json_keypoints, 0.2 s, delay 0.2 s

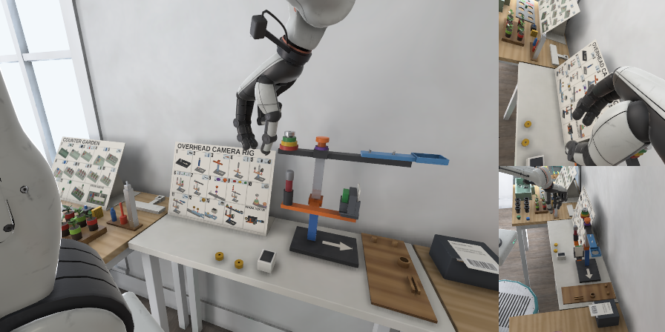R 475 106 368, 1 0 -100, 24 97 0, 37, tips 22 37 176, 33 95 178, 9 96 177, -14 57 93, -30 55 84. Camera 74 -211 481, 72 62 -31, 65 -76 1
{"arm": {"points": [473.3, 106.2, 488.3, 468.1, 77.8, 368.4, 481.9, 133.5, 368.3], "thumb": [21.7, 36.8, 176.1], "index": [33.3, 94.7, 177.7], "middle": [8.8, 96.2, 177.4], "ring": [-14.0, 57.2, 93.5], "little": [-30.1, 55.3, 84.4]}}

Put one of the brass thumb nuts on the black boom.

{"arm": {"points": [457.4, 144.8, 396.0, 454.2, 117.1, 275.7, 460.7, 174.8, 276.3], "thumb": [21.7, 36.6, 177.2], "index": [33.3, 96.0, 177.9], "middle": [8.8, 96.2, 178.6], "ring": [-13.9, 57.4, 93.4], "little": [-30.1, 55.3, 85.4]}}
